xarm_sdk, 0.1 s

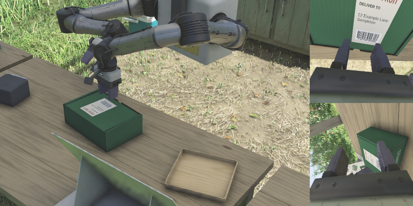R 480 -109 975, 80 0 -60, -60 0 -80, 60. L 523 59 942, 1 0 -100, 1 -100 0, 44. Base. Camera 1420 1267 1846, -58 -62 -54, -74 68 1
right.set_servo_cartesian([480.0, -109.2, 974.7, -126.9, -0.1, -90.0])
right.set_gripper_position(542)
left.set_servo_cartesian([523.3, 58.9, 942.4, 180.0, -0.3, 0.8])
left.set_gripper_position(399)
base.move(0.0, 0.0, 0.0)

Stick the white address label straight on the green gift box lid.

right.set_servo_cartesian([479.9, -108.9, 974.8, -126.9, -0.1, -90.0])
left.set_servo_cartesian([524.0, 100.6, 977.4, 179.9, -0.2, 0.9])
left.set_gripper_position(761)
base.move(-0.1, 0.0, 0.0)
